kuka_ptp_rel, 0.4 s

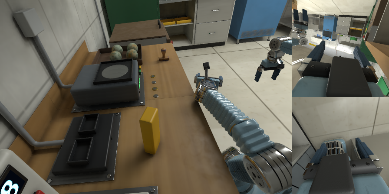R joints -22 24 -14 74 -14 86 11, 537 -203 714, 0 0 -100, 0 -100 0, 94. L joints 19 -38 10 129 55 36 104, 398 216 862, 86 -41 -29, 43 90 1, 94. Torso joints 185. Camera -297 520 1340, 78 3 -63, -4 -99 -10

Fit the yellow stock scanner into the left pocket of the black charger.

R: PTP_REL {A1 -0.04, A2 0.08, A3 -0.11, A4 -0.68, A5 0.07, A6 0.58, A7 -0.21}
L: PTP_REL {A1 0.39, A2 0.04, A3 0.28, A4 -0.64, A5 -0.36, A6 0.46, A7 0.64}
SET_torso({t1 36.9})
